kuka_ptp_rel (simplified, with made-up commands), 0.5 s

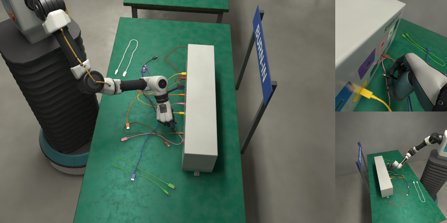R joints -7 42 72 3 -78 139, 265 -672 38, 25 -24 -94, -68 -74 0, 1, tips 17 34 106, 20 54 109, 6 46 62, -10 43 55, -22 42 50. Torso joints 439. Base. Camera -330 -1269 1344, 39 42 -82, 76 -64 3

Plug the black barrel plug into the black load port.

PTP_REL {A1 3.75, A2 -1.10, A3 -5.62, A4 -3.60, A5 4.78, A6 -0.38}
GRIP(0.0)
